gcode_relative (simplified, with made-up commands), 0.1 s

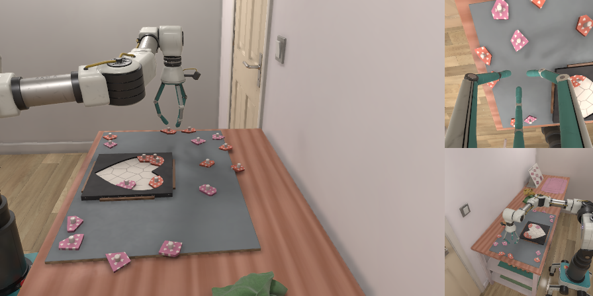R 621 135 87, 1 0 -100, -68 -74 0, 41, tips 0 -27 199, 23 14 199, -24 14 199. Base. Camera 498 -1056 535, 23 88 -42, 97 -23 4

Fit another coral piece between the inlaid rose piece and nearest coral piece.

G91 G1 X0.1 Y0.3 Z0.0 A0.0 B0.0 C0.0 S41.5
M100 (base) 6.9 27.3 -0.9
